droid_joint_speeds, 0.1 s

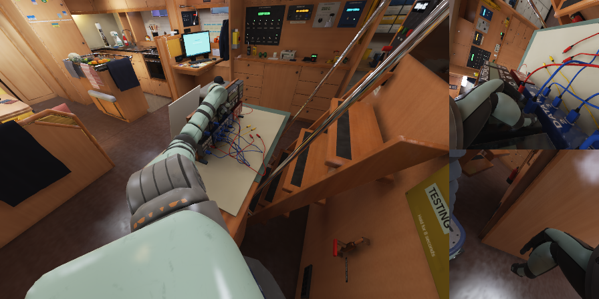R joints -27 31 -24 74 5 2 19, 132 -339 589, 0 0 -100, 99 17 0, 13, tips 13 22 105, 13 57 105, 6 37 62. L joints 13 59 31 69 54 -86 16, 380 753 1026, -15 27 -95, -86 -51 0, 13, tips 13 -21 105, 13 -58 105, 6 -37 59. Torso joints 332. Base. Head 62 42. Camera 53 75 1468, 32 66 -68, 88 -47 -4

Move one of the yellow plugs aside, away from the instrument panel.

[0.00, 0.00, 0.00, 0.00, 0.00, 0.00, 0.00, 0.84, 0.000, 0.000, 0.000, 0.000, 0.000, 0.000, 0.000, 0.000, 0.000, 0.05, 0.01, -0.01, 0.15, 0.04, -0.22, 0.16, 0.84, 0.000, 0.000, 0.000, 0.000, 0.000, 0.000, 0.000, 0.009, -0.005, 0.000, 0.000, 0.000, 0.00, 0.00, 0.00]
